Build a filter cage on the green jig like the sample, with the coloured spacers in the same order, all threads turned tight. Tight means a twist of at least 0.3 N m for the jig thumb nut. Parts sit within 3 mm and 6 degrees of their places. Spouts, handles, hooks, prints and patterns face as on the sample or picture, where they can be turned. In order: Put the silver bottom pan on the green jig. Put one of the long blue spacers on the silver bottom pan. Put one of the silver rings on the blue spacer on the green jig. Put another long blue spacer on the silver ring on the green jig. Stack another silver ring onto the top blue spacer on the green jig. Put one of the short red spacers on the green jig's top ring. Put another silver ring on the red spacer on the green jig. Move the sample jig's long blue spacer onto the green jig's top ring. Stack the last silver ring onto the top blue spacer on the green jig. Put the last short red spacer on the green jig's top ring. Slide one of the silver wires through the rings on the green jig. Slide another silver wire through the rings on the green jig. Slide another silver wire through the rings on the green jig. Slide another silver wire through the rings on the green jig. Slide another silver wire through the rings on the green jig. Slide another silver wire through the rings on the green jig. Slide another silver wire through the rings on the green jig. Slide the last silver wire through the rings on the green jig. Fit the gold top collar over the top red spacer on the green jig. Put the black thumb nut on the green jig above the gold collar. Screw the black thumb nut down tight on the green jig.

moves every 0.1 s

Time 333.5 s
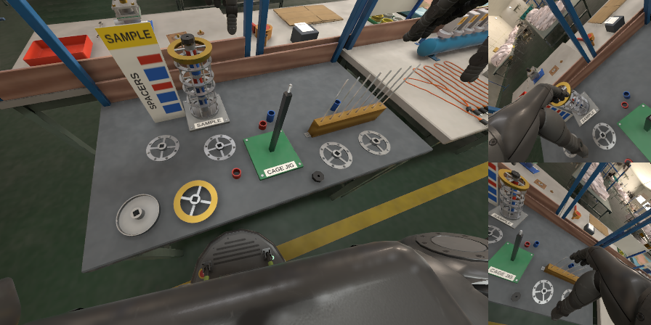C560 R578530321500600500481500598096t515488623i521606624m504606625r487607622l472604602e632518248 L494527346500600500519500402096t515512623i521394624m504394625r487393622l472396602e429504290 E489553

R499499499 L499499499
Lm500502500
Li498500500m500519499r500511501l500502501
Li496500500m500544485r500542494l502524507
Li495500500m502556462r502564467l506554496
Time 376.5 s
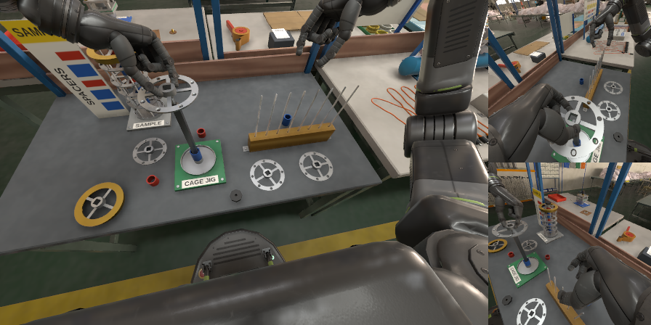C560 R539546348462586467435501576028t515517624i515577626m506544574r490540566l479539559e604563306 L461553329541586471444500417017t516476624i515435625m507455563r489457556l478458551e378528264 E489553

hold
L500502499501503500500
L501506499501505499500
L501512499501505499500
L501514499501505499500
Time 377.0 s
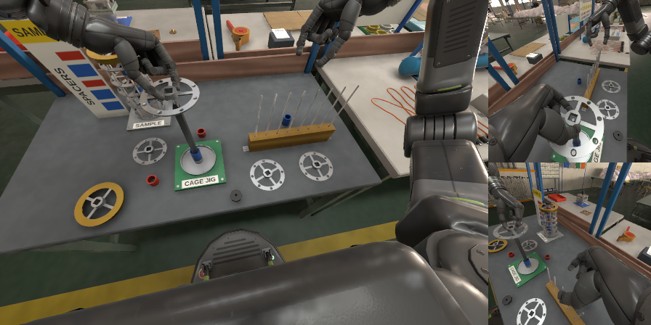C560 R539546348462586467435501576028t515517624i515577626m506544574r490540566l478539559e604563306 L461556329541586470440501420017t516476624i515435625m507455563r489457556l478458551e378531265 E489553

L500515499
L500513499
L500513499e499502499
L500515499
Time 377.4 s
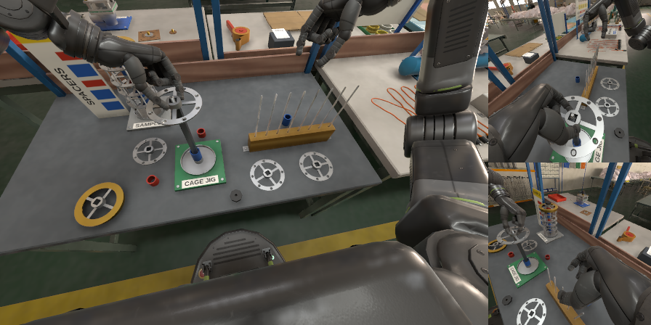C560 R539546348462586467435501576028t515517624i515577626m506544574r490540566l478539559e604563306 L462562329540586470437502422017t516476624i515435625m507455563r489457556l478458551e378534265 E489553

L499524499
L499536499t500480495
L499545499
L500548499e498519500
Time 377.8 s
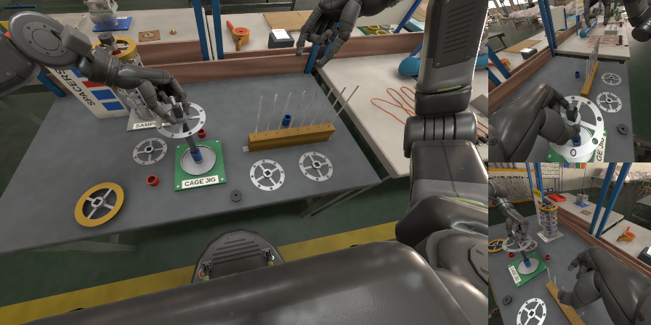C560 R539546349462586467435501576028t515517624i515577626m506544574r490540566l479539559e604564306 L461573329540586469437501422017t515476624i515435625m507455563r489457556l478458551e377539265 E489553

L500549499e500519502
L500549499e500520501
L499550499e501522502
L499548499501500500500e502521502
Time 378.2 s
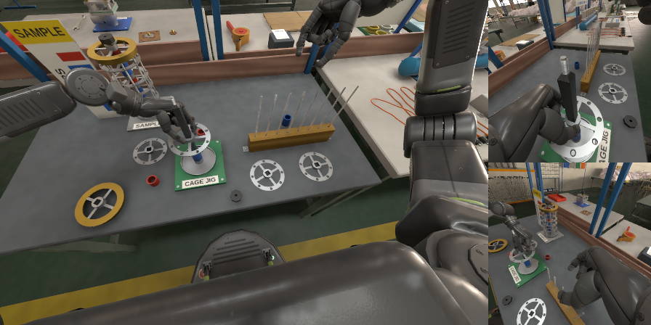C560 R539546349462586467435501576028t515517624i515577626m506544574r490540566l479539559e604564306 L462596329540586469437501422017t515477624i515435625m507455563r489457556l478458551e377547266 E489553

L499541499
L500530499
L500518499
L500509499
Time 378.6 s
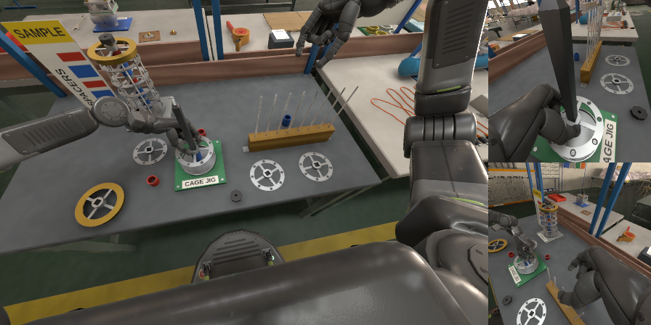C560 R539546349462586467435501576028t515517624i515577626m506544574r490540566l479539559e604564306 L462609329540587470437502422017t515477624i515435625m507455563r489457556l478458551e378554266 E489553

hold
hold
R502502504499500501500t500498500i500502500 Lt501485496i502515495
R504505510497500503500t500495500i500505500 Lt501495499i501505499
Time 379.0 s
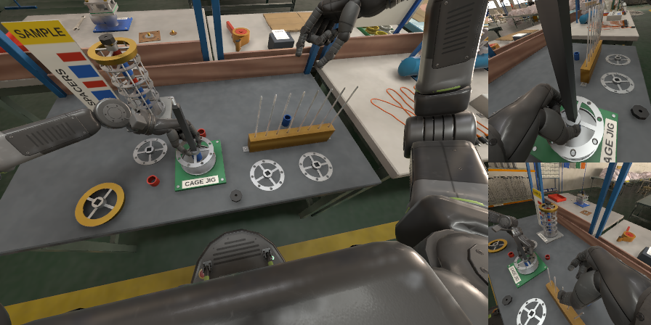C560 R539547349462586466435501576029t515517624i515577626m506544574r490540566l479539559e604564306 L461610329540587470437502422017t515477624i515435625m507455563r489457556l478458551e378554267 E489553

R507511520495500506500 L500498499t500501500i500499500
R511517528494500508500 Li500499500
R515525535494503507500 L500497499t499502500i500499500
R518531538494507505500 Lt499502500i500498500
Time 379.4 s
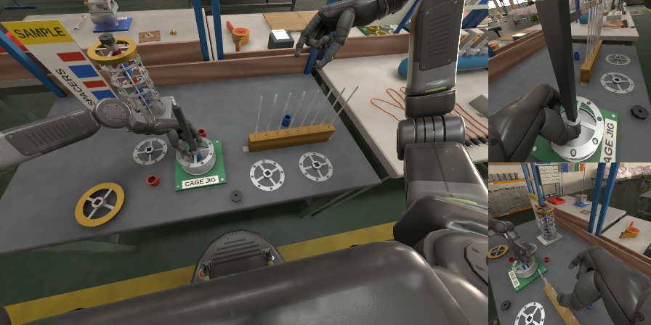C560 R543553359454580460436501576035t515512624i515582626m506544574r490540566l478539559e602567307 L462610329540587470437502422020t515479624i515432626m507455563r489457556l478458551e378554267 E489553

R520536538496510501500 L500496499t500505500i501493500m500501502r500501501l500501501
R520538536498512498500 L499495499t500506500i500491500m500501505l500501504
R518540532499512497500 L495489502t500504500m500502507r500502506l500501503
R514543527499511498500 L490483506t500501500m500501507r500501504l501501506
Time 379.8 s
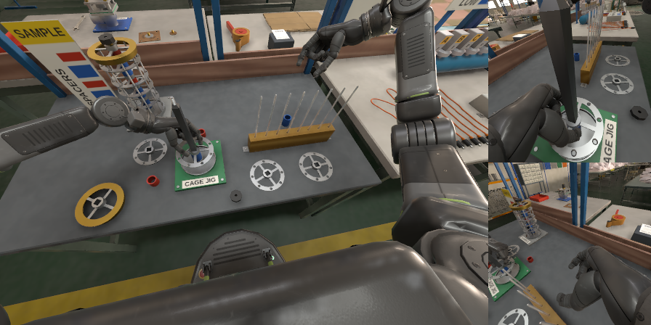C560 R551568374449578464447505585035t515512624i515582626m506544574r490540566l478539559e601570306 L461608330540587470437502422029t515484624i515424626m507456567r490458558l478460554e377553266 E489553

R507546519498508502500 L482477511m500500506r500502507l501501504
R500549510497504505500 L474475513l501501504
R494552501497500508500 L465471510m500499503r500501504e494489492
R491553496498497509500 L459467505e492487488
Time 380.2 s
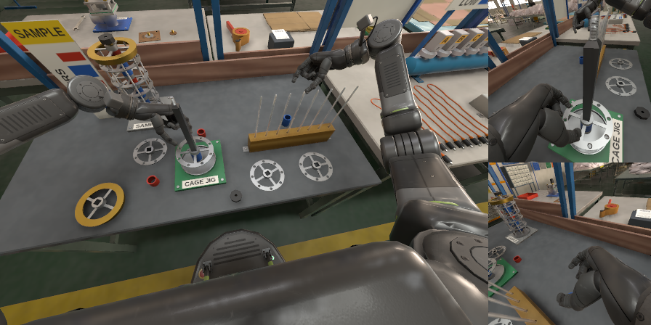C560 R552587379442573464453506588035t515512624i515582626m506544574r490540566l479539559e599578303 L452599334540587470438502422029t515484624i515423626m507456573r490460565l479461559e376550264 E489553

R492552496499496507500 L456463498l500500501e490486484
R496549499501496504500 L454463493r500500501
R499544501502497501500 L453472490
R501537502503498500500 L452482490
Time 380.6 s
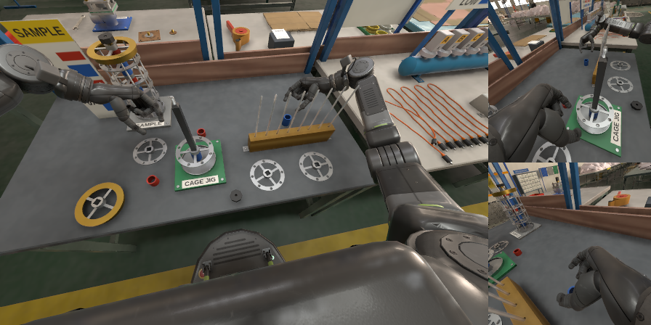C560 R550607379439569461448502585035t515512624i515582626m506544574r490540566l478539559e595586302 L434585333540587471438502422029t515484624i515423626m507456574r490460566l478461560e372546256 E489553

R502526502503499499500 L455497490
R502516502502499499500 L459507492
R501507501 L470510493
L481507496e498500495
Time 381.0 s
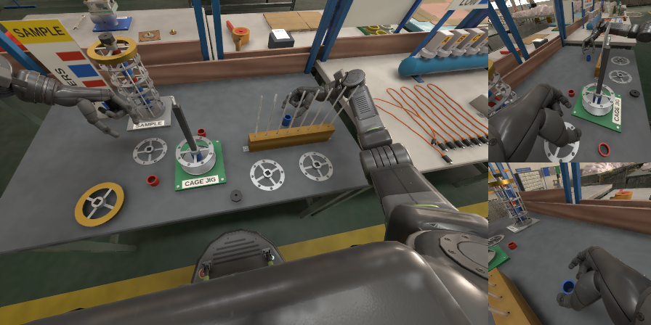C560 R550615380440570462446500584035t515512624i515582626m506544574r490540566l479539559e593588302 L418586330540587470438502422029t515484624i515423626m507456574r490460566l478461560e369548250 E489553

L492503497
L497501499
hold
hold
hold
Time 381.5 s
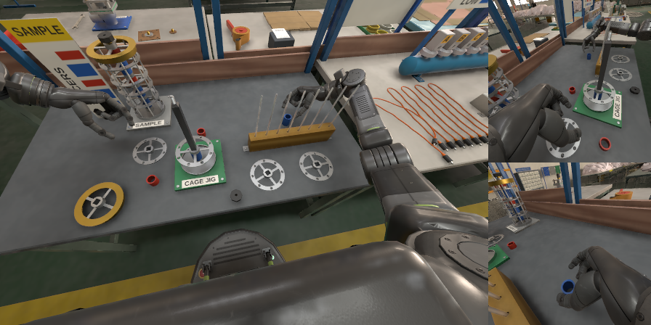C560 R550615380440571462446500584035t515512624i515582626m506544574r490540566l478539559e594588302 L416587329540587470437502422029t515484624i515423626m507456574r490460566l478461560e369547250 E489553

R500505498t500506500i500495500
R500510498
R500515499t500506500
R501514500501500500500t500504500i500494500
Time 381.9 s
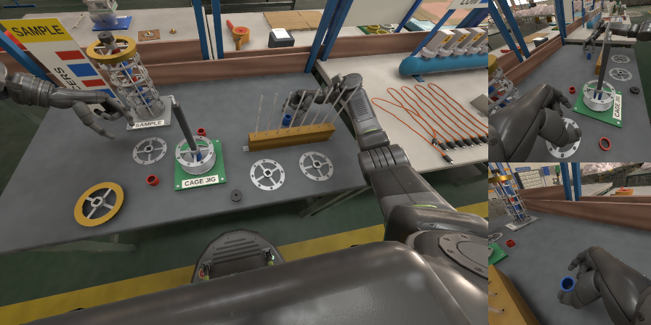C560 R550619380440570462447500584027t515518625i515577626m506544574r490540566l478539559e593589302 L416587329540587470437502422029t515484624i515423626m507456574r490460566l478461560e369547250 E489553

R501513499t500504500i500494500
R500509499t500504500i500494500
R500505499t500504500i500493500
R500502499t500504500i500493500
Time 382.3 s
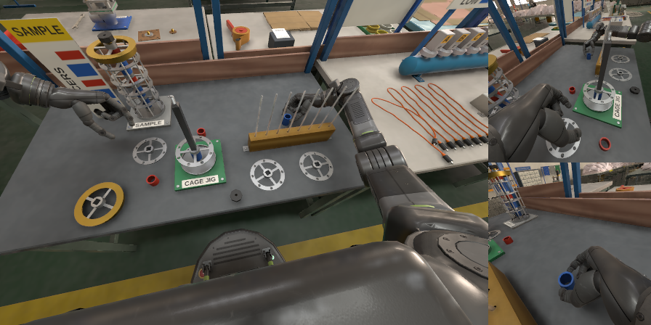C560 R551623380440571462446500584019t515522625i515569626m506544574r490540566l478539559e592590301 L416587329540587470437502422029t515484624i515423626m507456574r490460566l478461560e369547250 E489553

R500501499t500504500i500493500
Rt500502500i500498500
Rt500504499i501494498m500500499r500500499l500500499
Rt500505499m500500497r500500497l500500498
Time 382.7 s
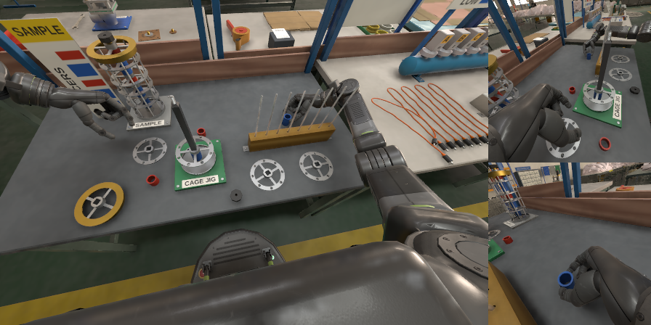C560 R550623380440571462446500584017t515523625i515566626m506544574r490540566l478539559e592590302 L416587329540587470437502422029t515484624i515423626m507456574r490460566l478461560e369547250 E489553

Rt500507499i501493499l501500497
Rt500506499i500494499m500500497r500500497
Rm500500497r500501498l501501498
hold
hold
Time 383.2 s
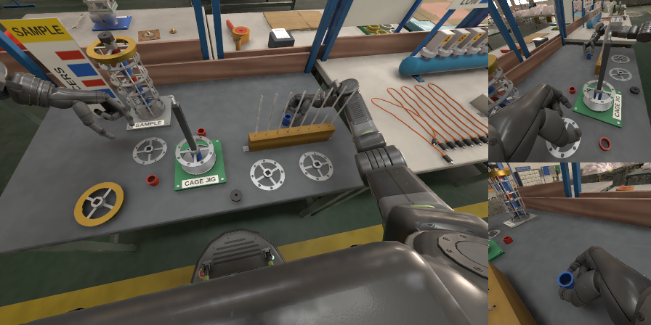C560 R550623380440571462446500584017t516523625i515566626m507544569r490541562l479540556e592590302 L416587329540587470437502422029t515484624i515423626m507456574r490460566l478461560e369547250 E489553

R500496499
R500491499m500500499r500501499l500500499
R500481499e506492500
R501472500e507490501
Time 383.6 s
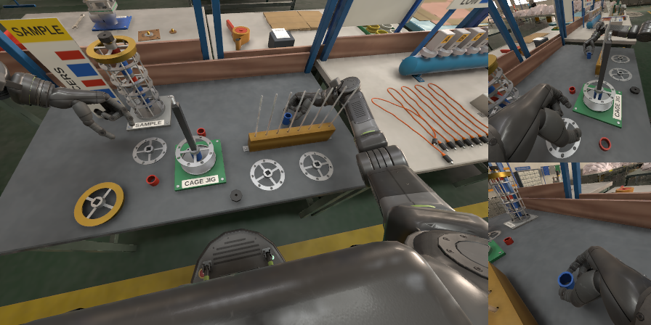C560 R550620380440571462446500584017t515523625i515566626m507544568r490541561l479540555e593589301 L416587329540587470437502422029t515484624i515423626m507456574r490460566l478461560e369547250 E489553

R501461502500502500500e508488502
R500454503500503500500
R500446506500504500500
R499443507500505500500
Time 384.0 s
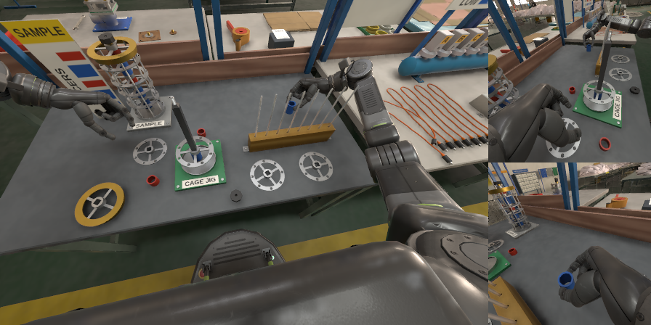C560 R550607381440571464449500586017t515523625i515566626m507544568r490542561l479540555e596584303 L416588329540587470437502422029t515484624i515423626m507456574r490460566l478461560e369547250 E489553

R493443504500505500500
R485448498500506500500
R475454490500506500500
R466459483500506501500
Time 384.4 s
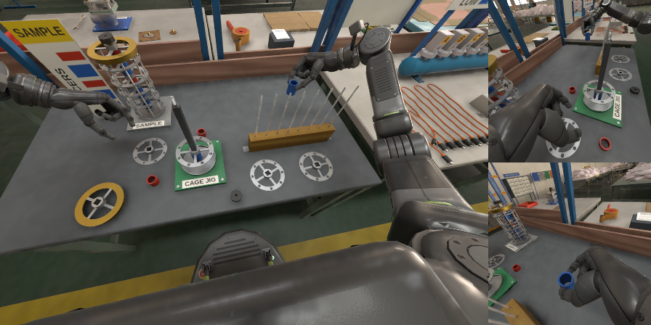C560 R545584382437571469457500590017t515523625i515566626m507544568r490542561l479540555e598579304 L416588329540587470437502422029t515484624i515423626m507456574r490460566l478461560e369547250 E489553

R459463477500506501500
R456465475500506500500
R454466474500506500500
R453466474500506501500
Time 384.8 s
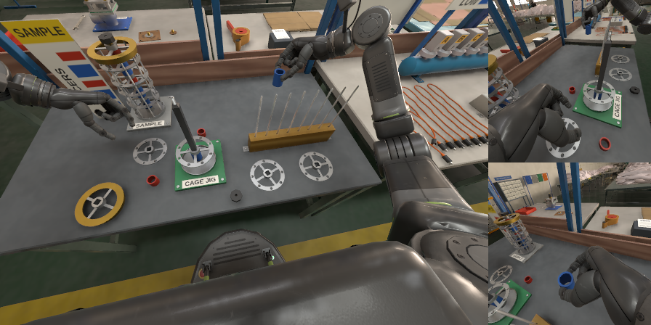C560 R528570373435571475464500593017t515523625i515566626m507544568r490542561l479540555e597580304 L416588329540587470437502422029t515484624i515423626m507456574r490460566l478461560e369547250 E489553

R454467473500506501500
R455468473
R454470471t499506499e483488515
R453474470
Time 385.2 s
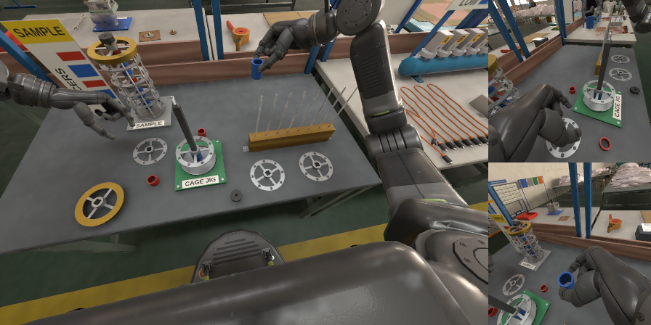C560 R510558363433571479469500595017t515523625i515566626m507544568r490542561l479540555e592577309 L416588329540587470437502422029t515484624i515423626m507456574r490460566l478461560e369547250 E489553

R452476469500498500500
R453478469500496500500
R453478468500495500500
R453478468500495501500
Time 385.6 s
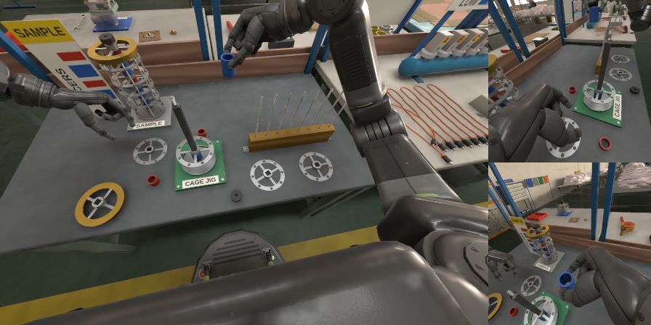C560 R491549351434571476465500594017t514523625i515566626m507544568r490542561l479540555e581572316 L416588330540587470437502422029t515484624i515423626m507456574r490460566l478461560e369547250 E489553

R453479468500495501500
R454481468500494500500
R458489468500493500500
R462498469500491500500
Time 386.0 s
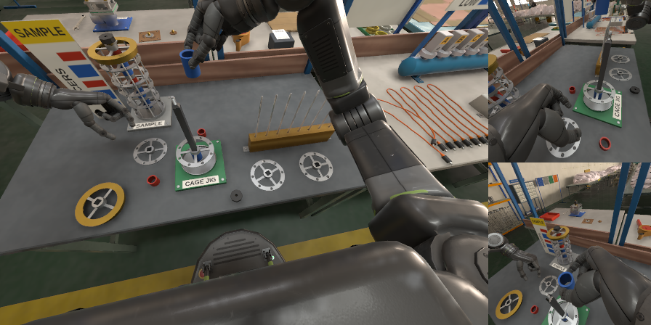C560 R472543339436571471458500591017t514523625i515566626m507544568r490542561l479540555e567567321 L416588329540587470437502422029t515484624i515423626m507456574r490460566l478461560e370547250 E489553

R471508474500491501500
R480513480500491501500
R489513487500493500500
R495508492
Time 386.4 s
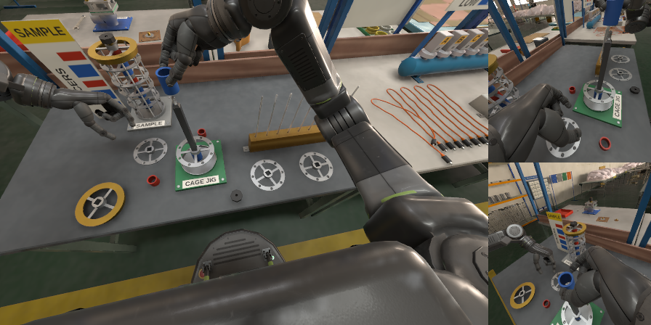C560 R463547330440571463448500585017t514523625i515566626m507544568r490542561l479540555e561570321 L416588330540587470437502422029t515484624i515423626m507456574r490460566l478461560e370547250 E489553

R499504496
hold
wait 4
Rt501506499
R503499499
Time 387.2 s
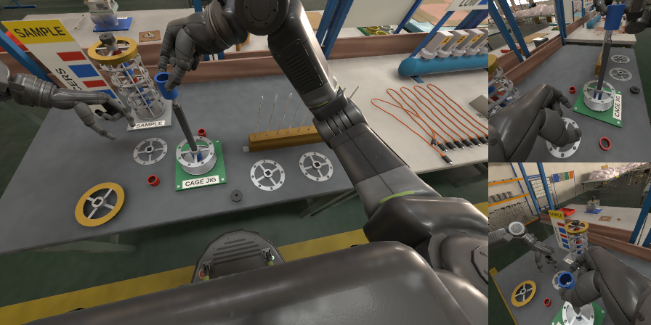C560 R462548329440571463447500585017t514523625i515566626m507544568r490542561l479540555e560571320 L416588330540587470437502422029t515484624i515423626m507456574r490460566l478461560e370547250 E489553

hold
hold
hold
R501502500t501509498i501493498
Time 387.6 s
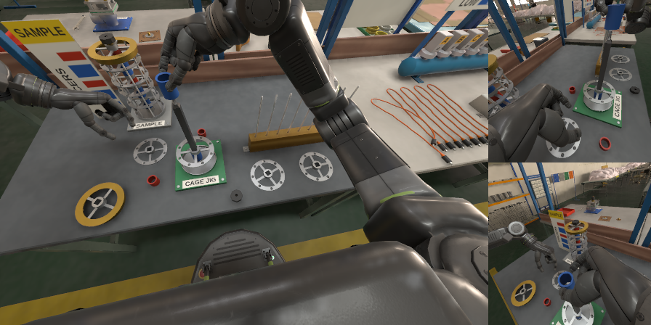C560 R463549329440571463447500585017t515523625i515566626m507544568r490542561l479540555e561571320 L416588330540587470437502422029t515484624i515423626m507456574r490460566l478461560e370547250 E489553

R500507500499499500500t502513497i502489497m500500499r500500498l500500499
R501513500t501516496i502486496m500500497r500500497l500501498
R501516500499500501500t501515497
R501515500i502485496m500500497r500501497l500501498
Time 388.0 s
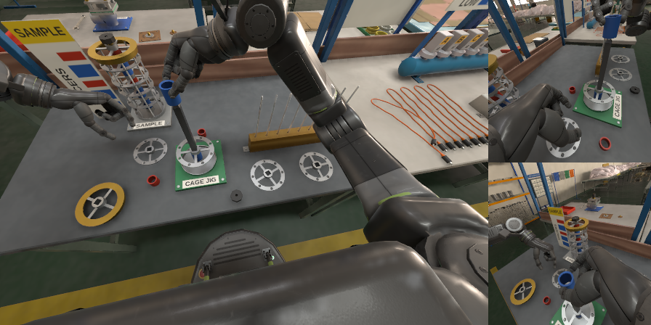C560 R463554330440570462447501585016t515524624i515566626m507544566r490542558l479541553e562574319 L416588330540587470437502422029t515484624i515423626m507456574r490460566l478461560e370547250 E489553

R501514499m500501498l500501498
R501517499
R501523499
R501535500
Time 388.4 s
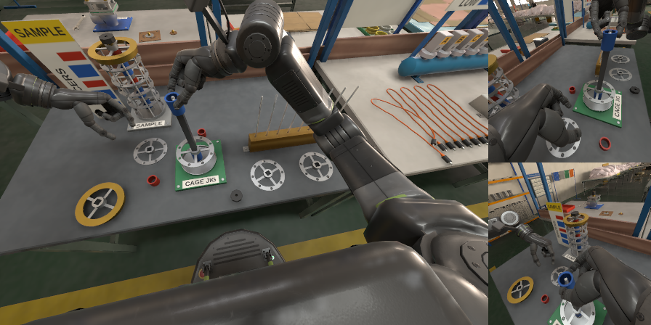C560 R463562330440570462447501585016t515524625i515565626m507545564r490542557l478542551e564579317 L416588330540587470437502422029t515484624i515423626m507456574r490460566l478461560e370547250 E489553

R502545499
R501553499i502487496m500500499r499501499
R501554499
R501554499
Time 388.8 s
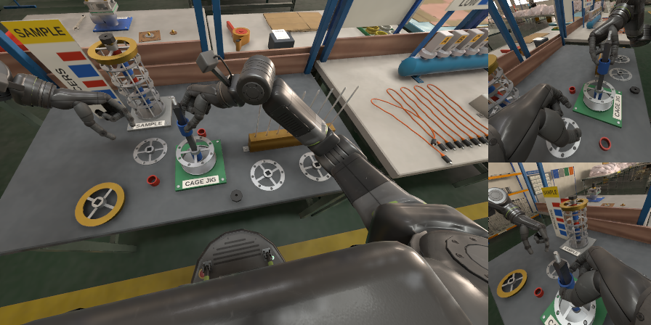C560 R463583330440570462447500584016t515523625i515565625m507545563r490543556l478542551e568591310 L416588330540587470437502422029t515484624i515423626m507456574r490460566l478461560e369547250 E489553

R501552499
R501546500
R501536500
R501522499
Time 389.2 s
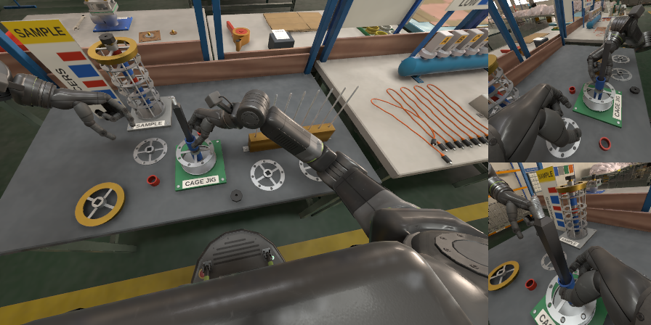C560 R463600330440570462446500584016t515523625i515565625m507545563r490543556l478542551e572600302 L416588330540587470437502422029t515484624i515423626m507456574r490460566l478461560e369547250 E489553

R501511499
hold
hold
hold
Rt500508499i501493499 L501504501t500505500i500495500
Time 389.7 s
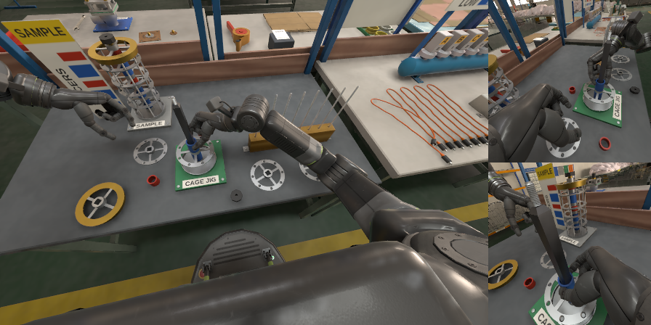C560 R463601330440570462447500585016t515523625i515565625m507545563r490543556l478542551e572601301 L416588330540587470437502422029t515484624i515423626m507456574r490460566l478461560e369547250 E489553

R501499499t499500500i500500501 L500511503500499501500
R501498499t500499500i500501500 L498523508499497501500
Rt500498500i500501500 L496535513499496500500
R500497500t500498500i500502499 L495546516499496500500
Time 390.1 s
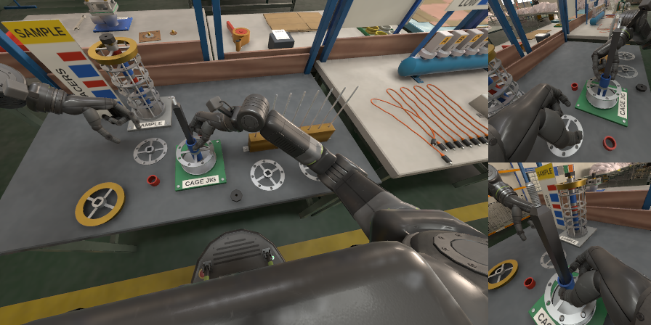C560 R463601330440570462447500585019t515521625i515567626m507545563r490543556l478542551e572601301 L415596333541586470440501420036t515488624i515418626m507456574r490460566l478461560e371550253 E489553

Rt500498500i500503500 L494551518500495501500
R501496499t500493499i500510499m500499504r500498503l501498502 L495548517500495501500
R502494499t500495500i500509500m500498507r500499503l500499503 L495542515500496501500e510516516
R506489502t500497500m500498508r500498507l501498506 L497530510500497501500
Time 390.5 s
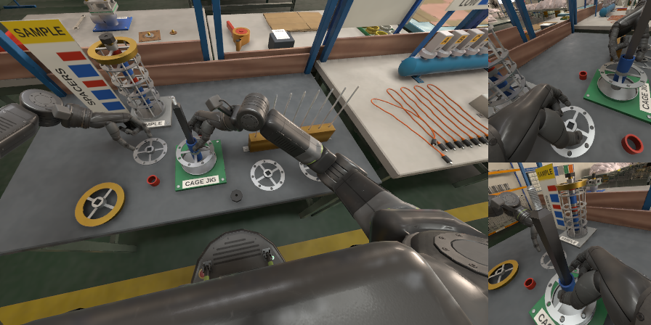C560 R463600329440570462447500585028t515516624i515575625m507543566r490542558l478541553e572601301 L413615339542586472445500417036t515488624i515418626m507456574r490460566l478461560e374558259 E489553

R510484505i500502500m500500506r500500504l500500504e506489508 L498519506
R516477509t500501500m499501504l500499502 L500508503
R521472511m499501503r500500502l500500502 L501502500501499500500
R521465511
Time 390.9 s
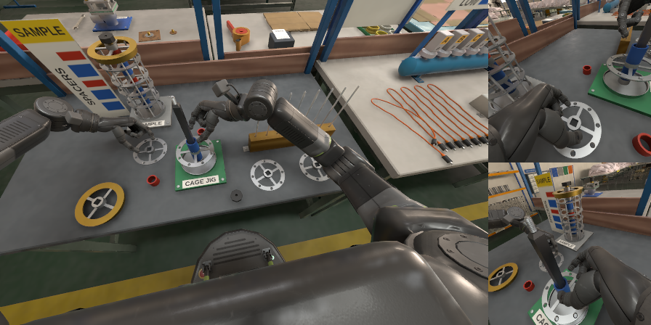C560 R468592333440570462447500585029t515516625i515577625m506543573r490541563l478540557e575596305 L412621341542587473446500416036t515488624i515418626m507456574r490460566l478461560e376560261 E489553

R517458509m500500501r500500502 L501498499
R509449505r500500502l501500501
R504444502 L500498500
R501439500r500499501
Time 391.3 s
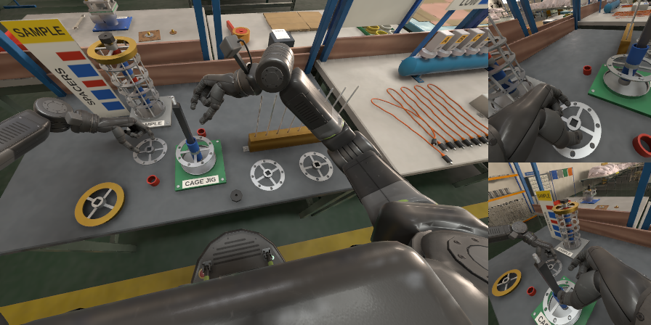C560 R472574336440570462447500585029t515516625i515577625m506543574r490541565l479540559e575586311 L412621341542587473446500416036t515488624i515418626m507456574r490460566l478461560e375560260 E489553

R502440499r500499501l500499501
R507445498
R515453497
R528466496
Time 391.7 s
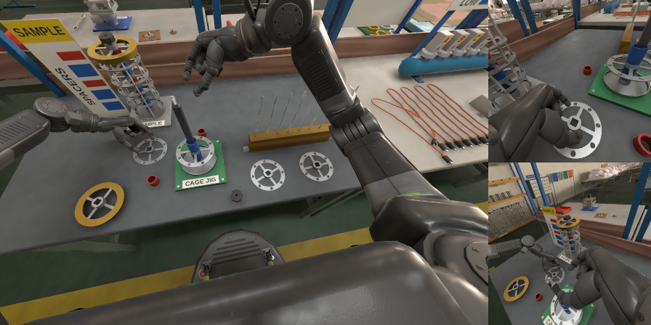C560 R474553335440570462447501585029t515516625i515577625m506543574r490540566l478539560e572574318 L412621341542587473446500416036t515488624i515418626m507456574r490460566l478461560e376560260 E489553

R540478496
R551489495
R557496494
R560499493
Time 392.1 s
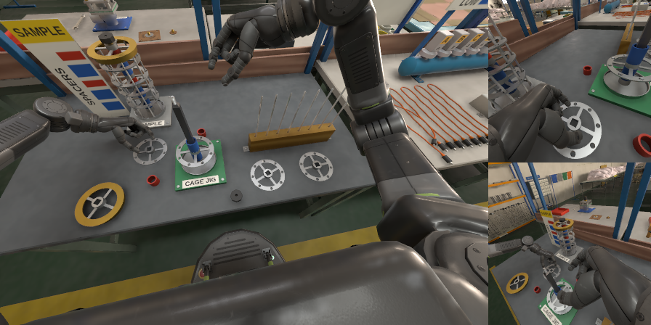C560 R492547334440570462447500585029t515516625i515577625m506543574r490540566l478539560e585572314 L412621341542587473446500416036t515488624i515418626m507456574r490460566l478461560e375560260 E489553

R560500493
R558501493
R555504494
R545508495
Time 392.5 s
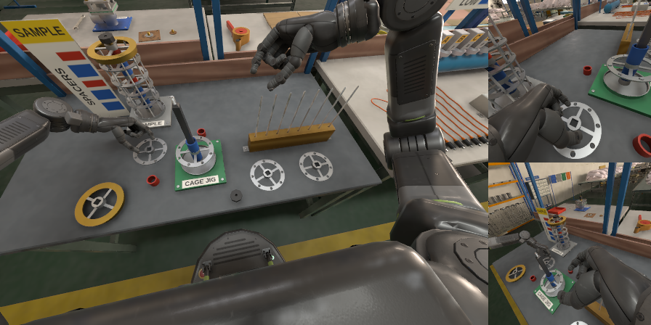C560 R514548331440570462447500585029t515516625i515577625m506543574r490540566l478539560e602574304 L412621341542587473446500416036t515488624i515418626m507456574r490460566l478461560e375560261 E489553

R534513496
R519514497
R509512498
R502507499
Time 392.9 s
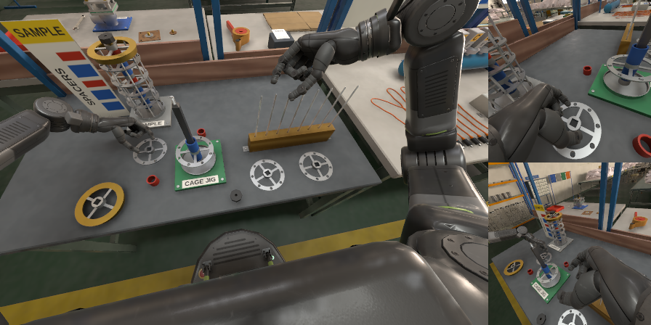C560 R524553330440570462447500585029t515516625i515577625m506543574r490540566l478539560e609577296 L412621341542587473446500416036t515488624i515418626m507456574r490460566l478461560e375560261 E489553

hold
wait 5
R500499499
hold
hold
